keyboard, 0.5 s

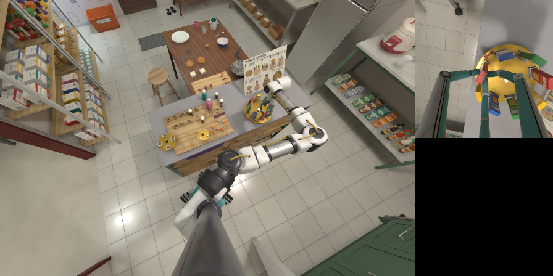R 441 931 572, 2 100 -8, -9 8 99, 12, tips 0 -16 199, 7 8 197, -6 8 197. Base. Head -50 68. Camera 1041, 0 93 37, 100 0 0

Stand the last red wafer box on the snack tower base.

> f19 x12
